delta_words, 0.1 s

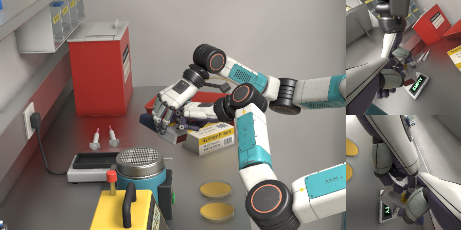R -37 610 1469, -32 94 12, -65 -13 -75, 45, tips 17 15 123, 21 76 123, 4 76 123, -13 66 119, -27 70 108. L 11 617 1428, -42 89 19, 78 46 -43, 0, tips 33 -78 94, 29 -110 116, 5 -29 74, -8 -26 68, -19 -28 64. Camera 1655, -2 36 93, 100 4 0

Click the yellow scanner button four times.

R right 0 close 15t505549477i499466491m501484495r500497500l500500500 L left 7 down 22 away 3 tipaway 0t500500500i500499500m500500500r500500500l501500501
